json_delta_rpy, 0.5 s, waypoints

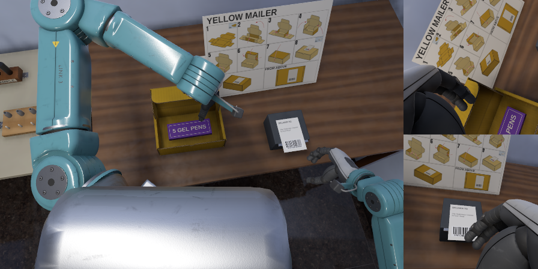R 432 -147 974, -27 35 -90, 93 33 -15, 48, tips 15 15 125, 21 79 125, 4 78 125. L 380 174 1076, -24 1 -97, -93 -30 23, 64, tips 15 -8 125, 21 -87 126, 4 -86 125. Base. Camera 110 5 1736, 28 19 -94, 58 -81 1

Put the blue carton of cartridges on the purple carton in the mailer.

{"right": {"position": {"x": 0.0, "y": 0.3, "z": -0.1}, "rotation": {"roll": -0.1, "pitch": 0.0, "yaw": 0.0}, "grip": 0.51, "thumb": {"thumb_x": 0.1, "thumb_y": -0.3, "thumb_z": 0.0}, "index": {"index_x": 0.0, "index_y": 0.2, "index_z": 0.0}, "middle": {"middle_x": 0.0, "middle_y": 0.1, "middle_z": 0.0}}, "left": {"position": {"x": 59.2, "y": 96.3, "z": 9.0}, "rotation": {"roll": -8.3, "pitch": -4.9, "yaw": -16.3}, "thumb": {"thumb_x": 0.1, "thumb_y": 0.0, "thumb_z": 0.0}, "index": {"index_x": 0.7, "index_y": -0.4, "index_z": 0.0}, "middle": {"middle_x": 0.0, "middle_y": -0.2, "middle_z": 0.0}}, "base": {"forward": -0.1, "left": 0.1, "turn_left": 0.0}}
